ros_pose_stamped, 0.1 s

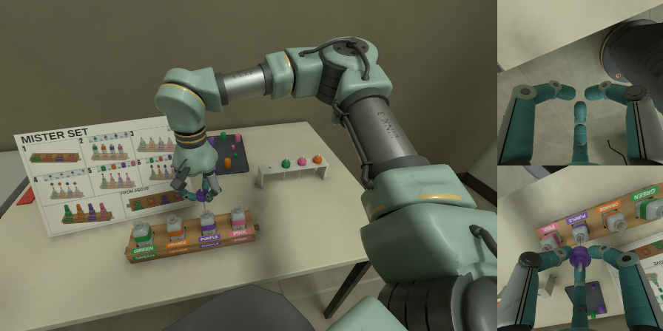R 463 -135 188, -1 0 -100, 93 36 -1, 25, tips 0 -20 146, 18 10 146, -18 10 146. L 397 288 206, 0 0 -100, -19 -98 0, 15, tips 0 16 132, 14 -8 132, -14 -8 132. Base. Camera 98 -43 574, 66 -40 -64, -52 -86 0
right_pose: {position: {x: 0.4630, y: -0.1349, z: 0.1876}, orientation: {x: -0.565, y: -0.825, z: 0.001, w: 0.004}}
right_gripper: {position: 0.0254}
right_thumb: {thumb_x: 0.0000, thumb_y: -0.0203, thumb_z: 0.1462}
right_index: {index_x: 0.0179, index_y: 0.0104, index_z: 0.1461}
right_middle: {middle_x: -0.0185, middle_y: 0.0102, middle_z: 0.1461}
left_pose: {position: {x: 0.3974, y: 0.2882, z: 0.2060}, orientation: {x: -0.996, y: 0.094, z: 0.000, w: 0.002}}
left_gripper: {position: 0.0152}
left_thumb: {thumb_x: 0.0000, thumb_y: 0.0155, thumb_z: 0.1322}
left_index: {index_x: 0.0138, index_y: -0.0075, index_z: 0.1325}
left_middle: {middle_x: -0.0136, middle_y: -0.0075, middle_z: 0.1324}
base: {forward: 0.0000, left: 0.0000, turn_left: 0.000}

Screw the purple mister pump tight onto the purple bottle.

right_pose: {position: {x: 0.4633, y: -0.1337, z: 0.1424}, orientation: {x: -0.564, y: -0.825, z: 0.002, w: 0.004}}
right_gripper: {position: 0.0104}
right_thumb: {thumb_x: 0.0000, thumb_y: -0.0115, thumb_z: 0.1424}
right_index: {index_x: 0.0062, index_y: 0.0035, index_z: 0.1402}
right_middle: {middle_x: -0.0069, middle_y: 0.0034, middle_z: 0.1406}
left_pose: {position: {x: 0.3977, y: 0.2882, z: 0.2059}, orientation: {x: -0.996, y: 0.094, z: 0.000, w: 0.002}}
left_gripper: {position: 0.0157}
left_thumb: {thumb_x: 0.0000, thumb_y: 0.0153, thumb_z: 0.1323}
left_index: {index_x: 0.0137, index_y: -0.0074, index_z: 0.1326}
left_middle: {middle_x: -0.0138, middle_y: -0.0077, middle_z: 0.1326}
base: {forward: 0.0000, left: 0.0003, turn_left: 0.000}
